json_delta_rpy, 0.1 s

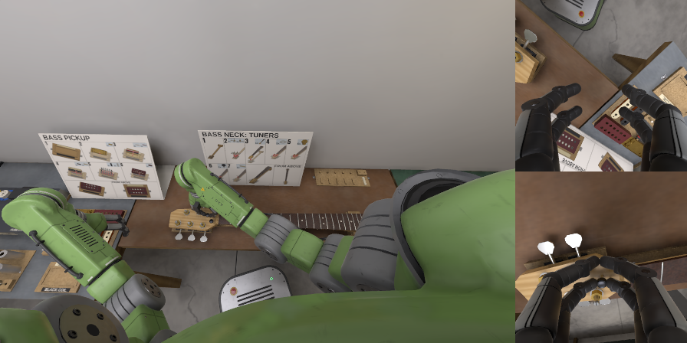R 422 96 68, -6 3 -100, -46 -89 0, 0, tips 18 -9 145, 18 6 144, -18 14 146, -18 -13 146. L 386 412 139, 0 0 -100, -39 92 0, 55, tips 19 36 147, 18 -36 147, -18 -36 147, -18 35 147. Base. Head -16 57. Camera 100 -17 786, 52 -15 -84, -28 -96 0

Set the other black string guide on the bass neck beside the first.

{"right": {"position": {"x": 0.0, "y": 0.3, "z": -1.0}}}
